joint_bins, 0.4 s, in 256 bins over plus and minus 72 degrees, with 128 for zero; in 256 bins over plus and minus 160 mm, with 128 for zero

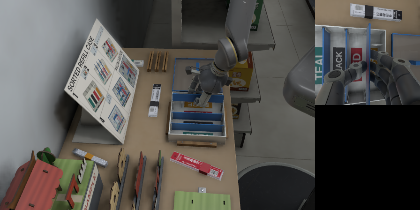R joints 13 47 38 141 60 -43 28, 443 154 69, 37 7 -93, 55 -82 16, 0, tips 0 -12 174, 30 10 178, 0 10 178, -30 9 177. Torso joints 852. Base. Camera -27 861 894, 49 -50 -71, -75 -66 -4

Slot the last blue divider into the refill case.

127 134 126 126 124 124 131 0 128 128 128 128 128 128 128 128 128 128 127 128 128 128 128 128
